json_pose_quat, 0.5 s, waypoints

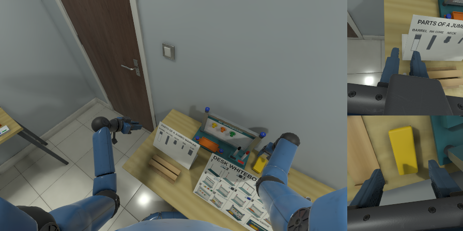R 451 -555 106, 0 0 -100, 67 74 0, 75. L 587 203 257, 46 -54 -70, -70 -71 9, 22. Base. Head 0 52. Camera 106 0 957, 62 0 -78, 0 -100 0
{"right": {"position": [0.451, -0.555, 0.106], "rotation": [0.001, -0.361, -0.932, 0.001], "gripper": 0.075}, "left": {"position": [0.587, 0.203, 0.257], "rotation": [0.183, 0.859, -0.336, 0.340], "gripper": 0.022}, "base": [0.000, 0.000, 0.000], "head": [-0.001, 0.900]}

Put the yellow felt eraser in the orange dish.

{"right": {"position": [0.442, -0.547, 0.026], "rotation": [-0.001, -0.357, -0.934, -0.002], "gripper": 0.068}, "head": [0.000, 0.902]}
